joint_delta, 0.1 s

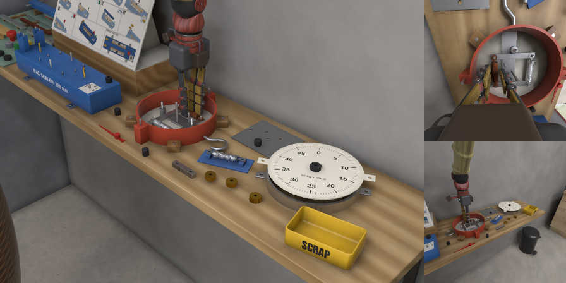R joints 8 44 28 64 0 44 92, 723 -97 32, -1 0 -100, -98 18 1, 23. Torso joints 313. Camera -236 -845 723, 68 48 -55, 58 -82 0

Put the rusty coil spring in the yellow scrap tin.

R500502501499500497500500
